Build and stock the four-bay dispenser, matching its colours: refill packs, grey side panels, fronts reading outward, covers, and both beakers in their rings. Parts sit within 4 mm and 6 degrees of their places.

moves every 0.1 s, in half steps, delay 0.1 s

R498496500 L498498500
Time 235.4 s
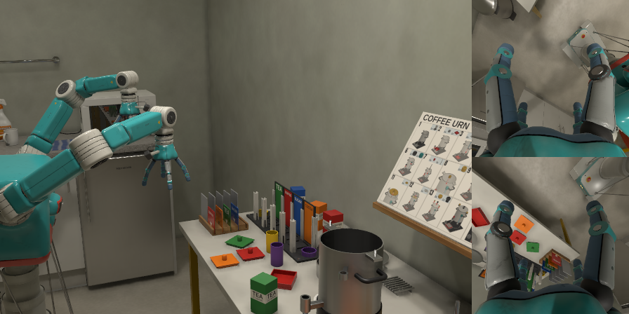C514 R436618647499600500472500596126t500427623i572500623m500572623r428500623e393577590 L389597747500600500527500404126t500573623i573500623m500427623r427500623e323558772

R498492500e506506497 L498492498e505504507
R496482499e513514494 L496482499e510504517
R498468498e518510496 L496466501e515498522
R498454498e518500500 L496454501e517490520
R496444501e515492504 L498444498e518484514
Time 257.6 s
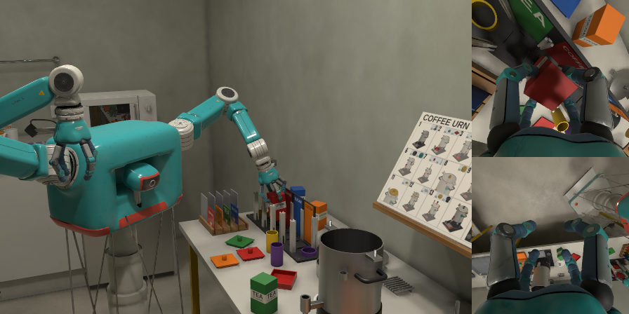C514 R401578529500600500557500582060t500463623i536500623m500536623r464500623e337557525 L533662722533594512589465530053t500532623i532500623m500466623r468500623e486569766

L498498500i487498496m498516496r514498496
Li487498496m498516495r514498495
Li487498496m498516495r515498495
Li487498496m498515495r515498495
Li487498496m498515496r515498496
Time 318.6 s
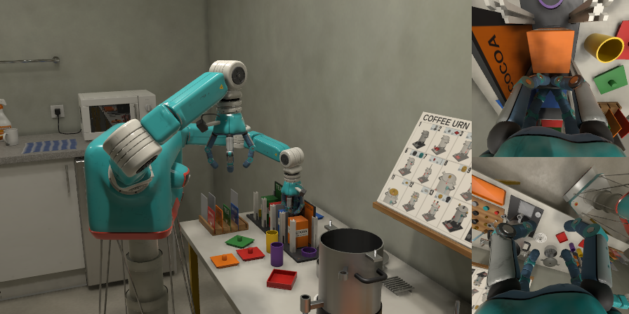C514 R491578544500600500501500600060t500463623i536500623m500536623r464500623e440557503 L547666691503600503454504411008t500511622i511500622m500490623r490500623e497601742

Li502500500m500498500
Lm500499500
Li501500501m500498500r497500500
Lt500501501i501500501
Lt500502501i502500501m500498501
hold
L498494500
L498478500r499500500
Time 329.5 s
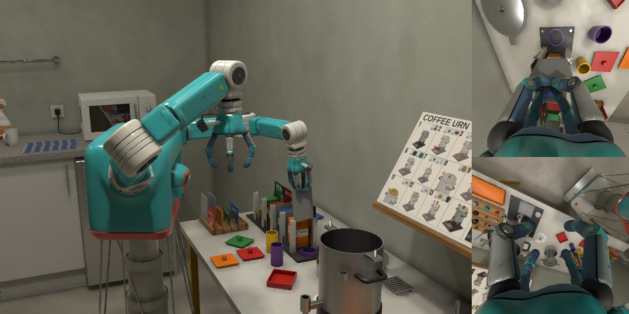C514 R491578544500600500501500600060t500463623i536500623m500536623r464500623e440557503 L551637669514599505455511412001t500507622i507500622m500492623r493500622e503587726

L504516501499500506500i465497468m501536466r534497466
L513526506496500513500i465497468m501536466r534497466
L515542506496500513500i465497468m501536466r534497466
L508562503497500508500t501478483i465497469m501536467r534497467
L502576502t501478483i465497468m501536466r534497466
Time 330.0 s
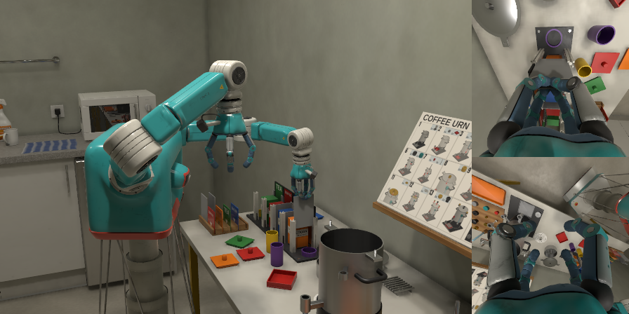C514 R491578544500600500501500600060t500463623i536500623m500536623r464500623e440557503 L554648670506600503454505411001t500507622i507500623m500492623r493500622e503593723

L500580500t501478483i465497468m501536466r534497466
L498570500t501478483i465497468m501536466r534497466
L498554500t501478483i465497468m501536466r534497466
L498540500t501478483i465497468m501536466r534497466
L498534500t501478483i465497468m501536466r534497466
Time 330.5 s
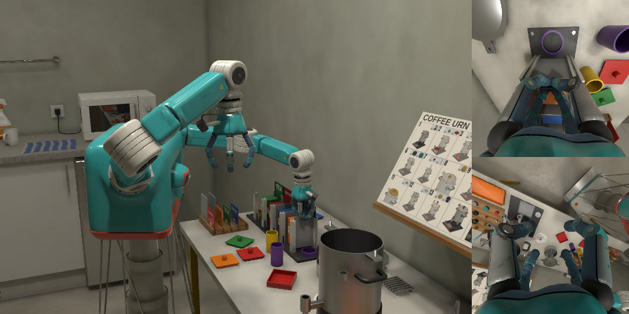C514 R491578544500600500501500600060t500463623i536500623m500536623r464500623e440557503 L554666670505600503454505411001t500507622i507500623m500492623r493500622e503602721

L500524500t501478483i465497468m501536466r534497466
Lt501478483i465497468m501536466r534497466
L498512500t501478483i465497468m501536466r534497466
L498502500t500477481i464500467r533500469
L498496500t500487492i479500486m500521486r519500487
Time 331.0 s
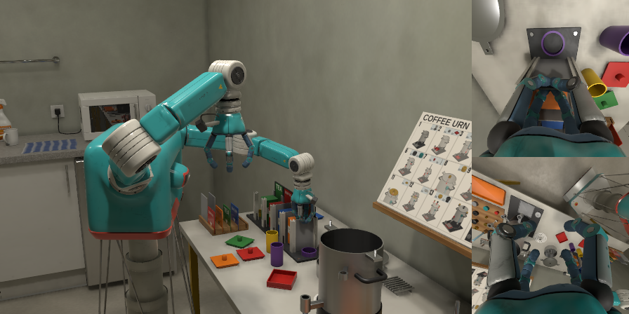C514 R491578544500600500501500600060t500463623i536500623m500536623r464500623e440557503 L554666670506600503454505411001t500507622i507500623m500492623r493500622e503602721

Lt500500501i499500500m500501500r501500500
Lt500501500i501500500m500499500r499500500
Lt500502500i503500500m500498500r498500500
Lt500503499i503500499m500497499r497500499
Lt500503499i503500499m500497499r497500499
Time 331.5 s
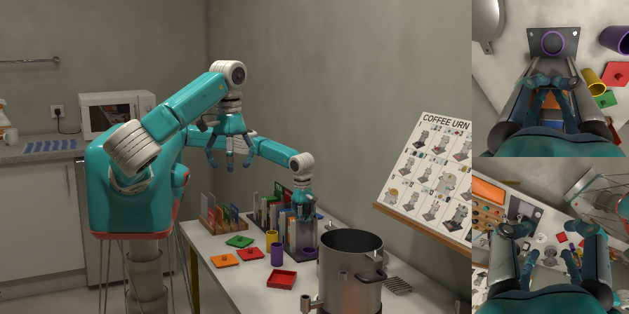C514 R491578544500600500501500600060t500463623i536500623m500536623r464500623e440557503 L554666670505600503454505411007t500510623i510500623m500489623r490500623e503602721

L498496500t500503499i503500499m500497499r497500499
Li502500500m500498500r498500500
Li503500501m500498501
Lt500501501r499500501
Lt500501501r499500501
Lt500501501m500499500r499500501
hold
L498488500
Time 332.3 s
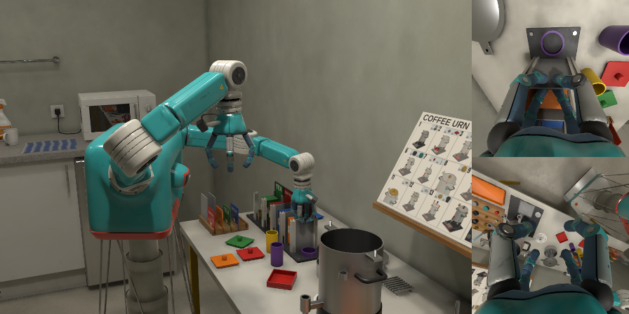C514 R491578544500600500501500600060t500463623i536500623m500536623r464500623e440557503 L554666670505600503454505411015t500514623i514500623m500486623r486500623e503602721

L498474500
L494454503500502500500
L485438508500508502500
L473434524500516502500
L461440543498526502500
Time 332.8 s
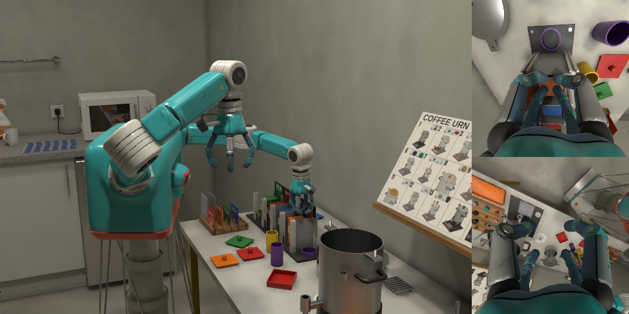C514 R491578544500600500501500600060t500463623i536500623m500536623r464500623e440557503 L550653674505600502447505416015t500514623i514500623m500485623r486500623e502596727

L451452559499532504500
L448460567499534504500
L446464567499534504500
L446466567501532504500
L446466567501532504500
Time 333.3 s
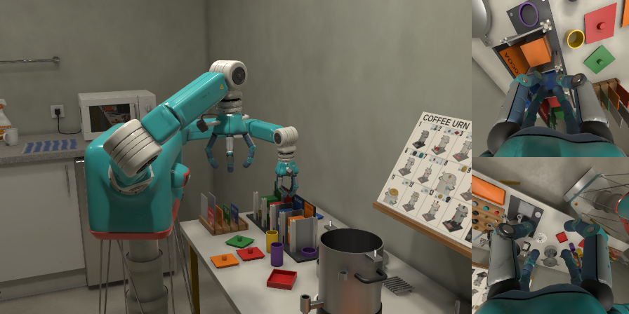C514 R491578544500600500501500600060t500463623i536500623m500536623r464500623e440557503 L537643691503600500423502436015t500514623i514500623m500485623r486500623e495590748

L446470567499534504500
L451474561501530504500
L462480547501522504500
L476486529501514504500
hold
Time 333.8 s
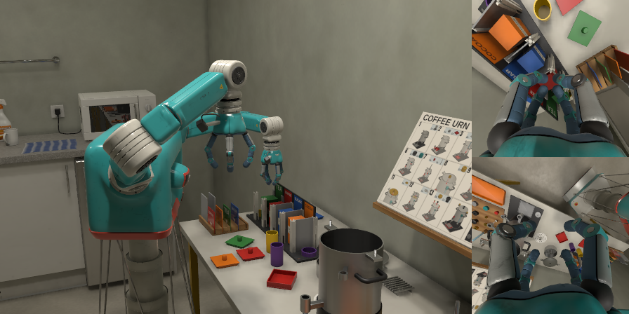C514 R491578544500600500501500600060t500463623i536500623m500536623r464500623e440557503 L527638704500600500412500453015t500514623i514500623m500485623r486500623e485586762

L498496502
L500498500500500500500
hold
L498498500
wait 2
B499500501
B495500511
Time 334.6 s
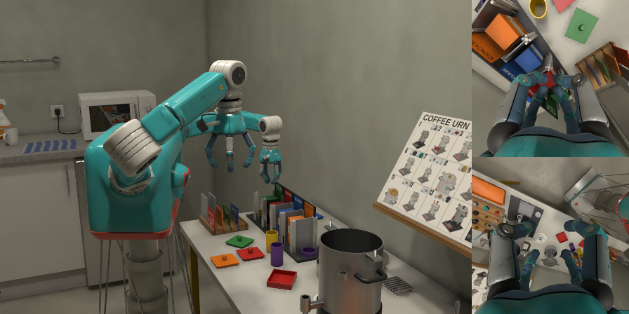C514 R491578544500600500501500600060t500463623i536500623m500536623r464500623e440557503 L527638704500600500412500453015t500514623i514500623m500485623r486500623e485586763

B487500528
L494496503 B480500546
R492496503 B477500556
R498496502 B478502558
B483503550
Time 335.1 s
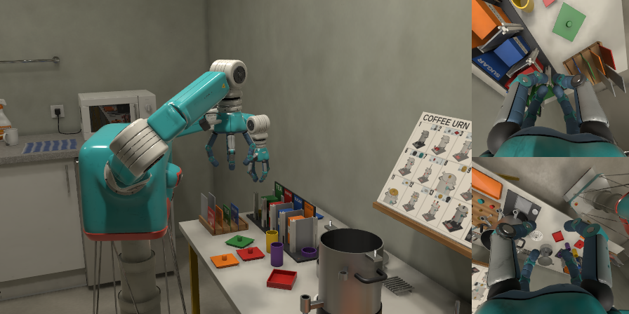C514 R491577551500600500491500600060t500463623i536500623m500536623r464500623e447557506 L511638713500600500417500445015t500514623i514500623m500485623r486500623e461586769

B491504535
hold
R502500498
R498498496 L500496498
L496494497
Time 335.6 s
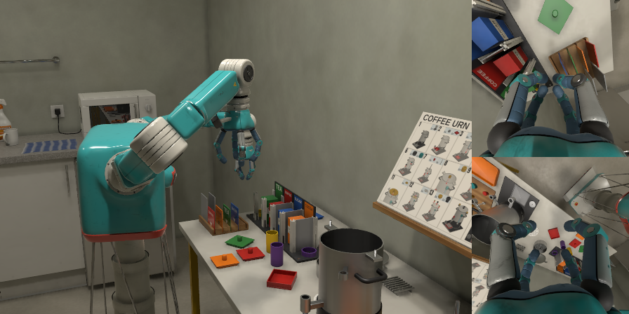C514 R496578557500600500483500599060t500463623i536500623m500536623r464500623e453557508 L503638720500600500421500439015t500514623i514500623m500485623r486500623e451586771

hold
hold
hold
hold
hold
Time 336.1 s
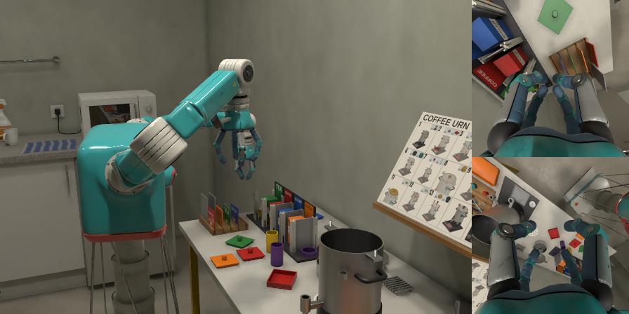C514 R495578556500600500483500599060t500463623i536500623m500536623r464500623e453557508 L503638720500600500421500439015t500514623i514500623m500485623r486500623e451586771

L489500505500486500500t500505500i505500500m500496500r496500500 B500500500
L479504513500474500500
L474506515500466500500r496500500
L472504516502464500500t500501500
L472506516502462500500
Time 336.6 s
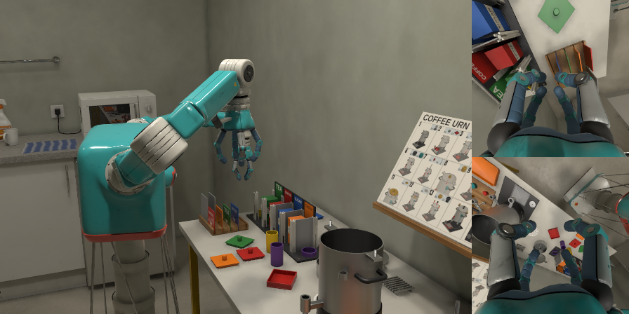C514 R495578557500600500483500599060t500463623i536500623m500536623r464500623e453557508 L499639723500600500434500425024t500519623i519500623m500482623r482500623e447586774

L472508516500462500500
L472506516500462500500
L472504516500462500500
L472506516502462500500
L472506516502464500500
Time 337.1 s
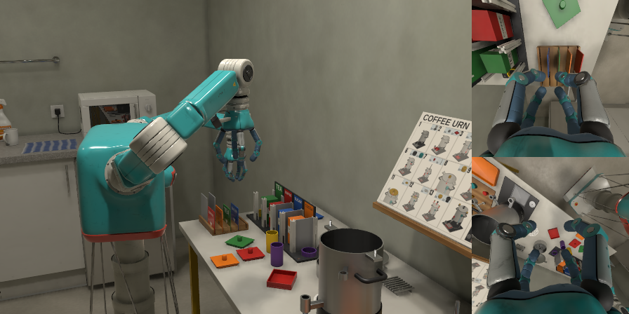C514 R495578556500600500483500599060t500463623i536500623m500536623r464500623e453557508 L491642727500600501468501405024t500519623i519500623m500481623r481500623e440586778

L472506518500464500500
L474506515500462500500
L474506515500462500500
L472506516500462500500
L472506516500464500500
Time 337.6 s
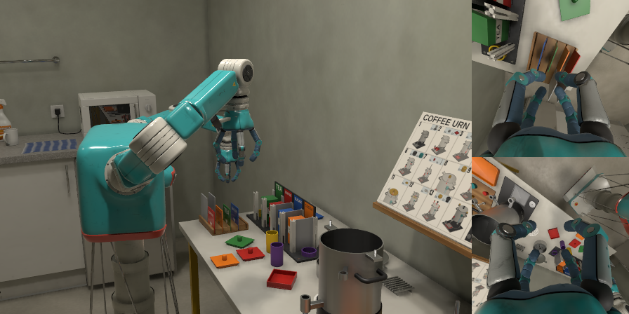C514 R495578556500600500483500599060t500463623i536500623m500536623r464500623e453557508 L484644731499600501499501400024t500519623i519500623m500481623r481500623e433585782

L472506516502464500500
L472506518502462502500
L472506518500462502500
L472506516500462500500
L472506516500464500500
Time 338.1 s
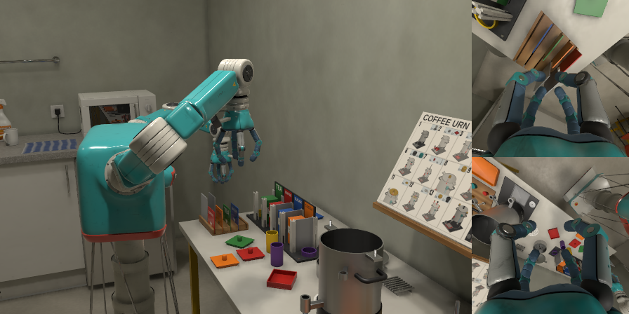C514 R495578556500600500483500599060t500463623i536500623m500536623r464500623e453557508 L476646736498600501536502407024t500519623i519500623m500481623r481500623e425584785

L474506515500464500500
L474506515500462500500
L472506516500462500500
L472506516500464500500
L472506516500464500500
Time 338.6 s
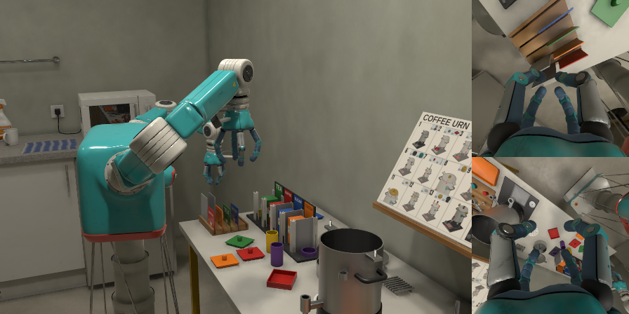C514 R495578556500600500483500599060t500463623i536500623m500536623r464500623e453557508 L470648740498600500563502422024t500519623i519500623m500481623r481500623e417581787

L472506518500462502500
L472506518500462502500
L474506515500464500500
L474506515500466500500
L475504513500468500500
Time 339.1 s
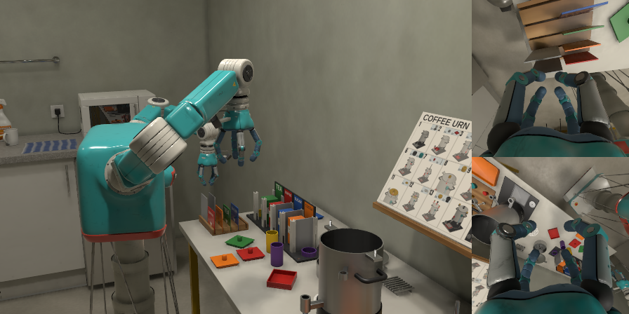C514 R495578556500600500483500599060t500463623i536500623m500536623r464500623e453557508 L463650744497600499585502448024t500519623i519500623m500481623r481500623e408578787

L485502508500480500500
hold
hold
L500498500
hold
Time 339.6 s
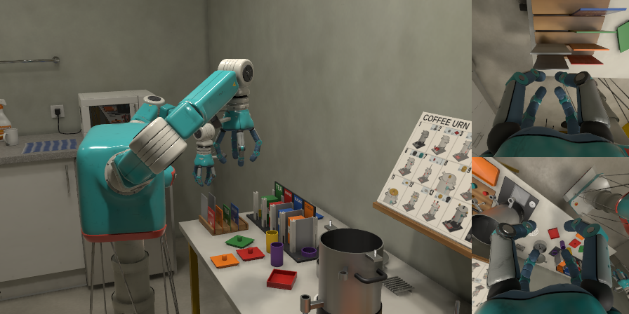C514 R495578556500600500483500599060t500463623i536500623m500536623r464500623e453557508 L460651746497600499591502459024t500519623i519500623m500481623r481500623e406577787

hold
L500520500
L500542500e518516500
L500554500
L500554500t500496500i496500500m500504500r504500500
L498544498m500505500r505500500
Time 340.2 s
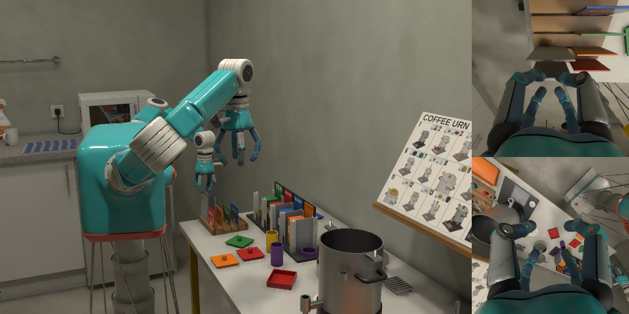C514 R495578556500600500483500599060t500463623i536500623m500536623r464500623e453557508 L461662746497600499591502459022t500518623i519500623m500482623r482500623e409582788

L498530498t500496500i495500500m500505500r505500500
L500514500t500496500i495500500m500505500r505500500
Lt500496500i495500500m500505500r505500500
L498498500t500496500i495500500m500505500r505500500
Lt500496500i495500500m500506500r506500500
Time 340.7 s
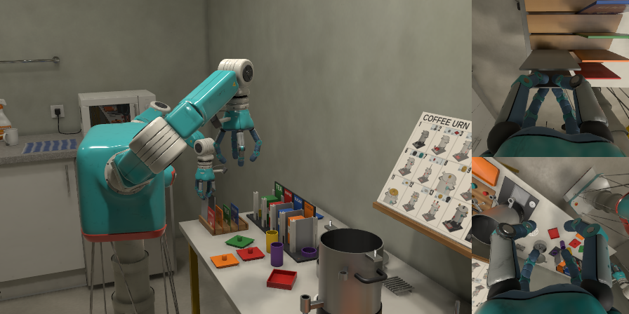C514 R495578556500600500483500599060t500463623i536500623m500536623r464500623e453557508 L461666746497600498591502459009t500511623i512500623m500489624r489500624e410584788

Lt500495500i495500500m500506500r506500500
Lt500496498i493500496m500508496r508500496
L500496500t500486491i478500485m500522484r522500484
L500480500t500477482i467500471m500533470r533500470
L500460500t500475479i465500467m500535466r534500466
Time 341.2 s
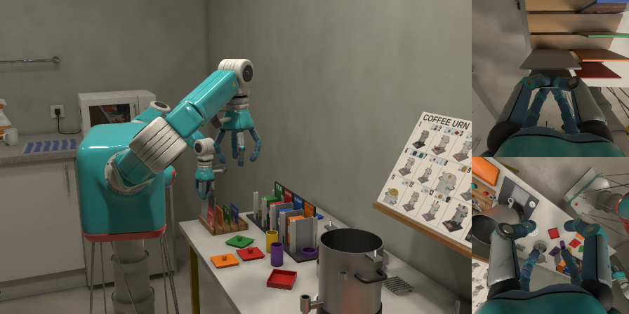C514 R495578556500600500483500599060t500463623i536500623m500536623r464500623e453557508 L461665746497600499591502459002t500508622i508500622m500493623r493500623e410583788

L500444500500494500500t500476481i466500469r534500468
L502434500500486500500t500477482
L502424500498474498500m500534467
L502414500498466498500
L504410499498464498500
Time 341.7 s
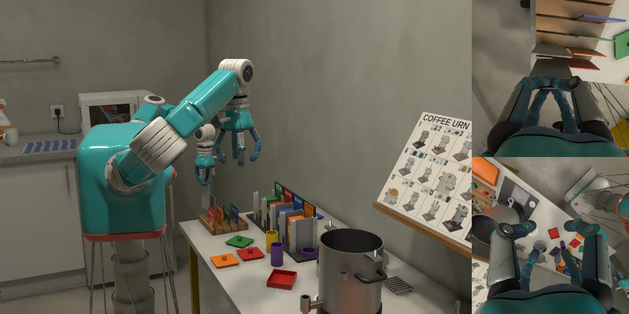C514 R495578556500600500483500599060t500463623i536500623m500536623r464500623e453557508 L461645746498600497598501478001t500507621i508500622m500493623r493500622e405575787

L508410499500464498500
L512412500500462498500
L516412500498462498500
L522414501498462498500
L529416502500464498500
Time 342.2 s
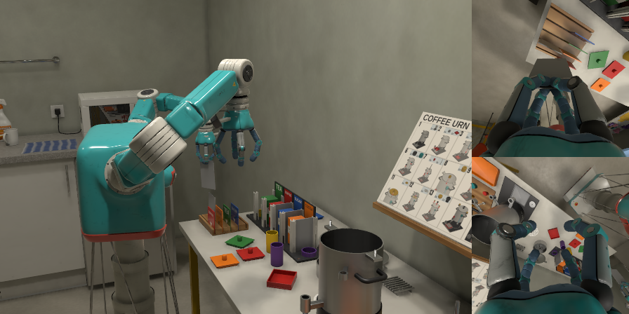C514 R495578556500600500483500599060t500463623i536500623m500536623r464500623e453557508 L466622746501600496599499513001t500507621i508500622m500493623r493500622e403569786

L538422501500464498500
L549430502500464498500
L561442502500462498500e561498492
L571456505500462498500
L579478504502464498500
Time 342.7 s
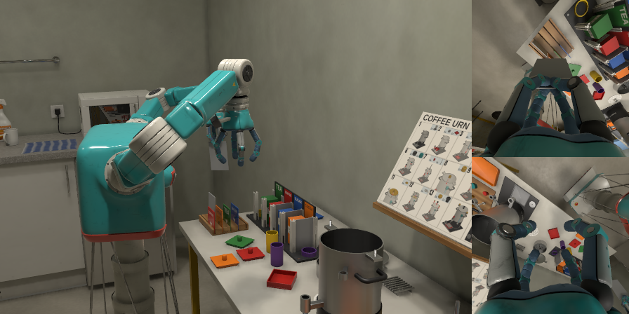C514 R495578556500600500483500599060t500463623i536500623m500536623r464500623e453557508 L482607747504600497589498546001t500507621i508500622m500493623r493500622e417569784

L583498505502464498500
L583516505502462498500
L579528504501462496500
L575538503501462496500
L571544505502464498500
